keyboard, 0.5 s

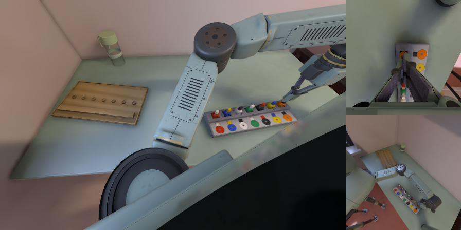R 457 341 306, 0 100 0, 19 0 -98, 0. Base. Head -27 57. Camera 428, 0 84 54, 100 0 0

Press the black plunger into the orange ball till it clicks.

> a2 r12 z40
